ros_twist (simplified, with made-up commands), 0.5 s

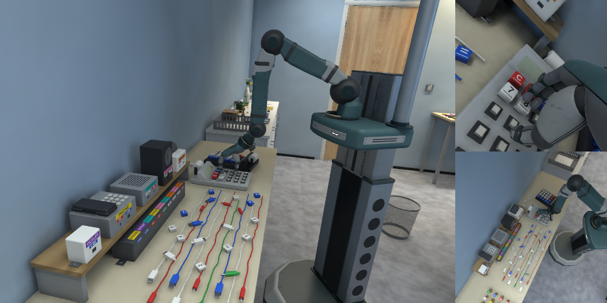R 459 -202 861, 0 0 -100, 88 -48 1, 39, tips 15 22 124, 24 75 127, 6 75 127. Base. Camera 846 963 1373, -29 -90 -32, -96 29 5

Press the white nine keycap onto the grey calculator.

twist: {linear: {x: 0.003, y: -0.006, z: 0.016}, angular: {x: 0.00, y: 0.00, z: -0.01}}
gripper: {position: 0.046}
thumb: {thumb_x: 0.000, thumb_y: -0.013, thumb_z: 0.000}
index: {index_x: 0.000, index_y: 0.004, index_z: -0.002}
middle: {middle_x: 0.000, middle_y: 0.003, middle_z: -0.004}
cmd_vel: {linear: {x: 0.000, y: 0.000}, angular: {z: 0.000}}
